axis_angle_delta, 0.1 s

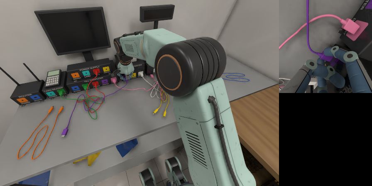R 633 67 42, 26 -3 -96, 96 -3 26, 21, tips 0 26 97, 15 -4 143, -13 -5 142. Base. Head -21 47. Camera 89 182 490, 64 -24 -73, -35 -94 0

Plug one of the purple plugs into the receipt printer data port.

position: 0.6 -0.1 -0.1; rotation: -0.08 -1.00 0.01 1.6; gripper: 0.7; thumb: 0.0 0.2 0.5; index: -2.5 0.2 -1.2; middle: 2.3 0.2 -1.2
base: 0.0 0.0 0.0
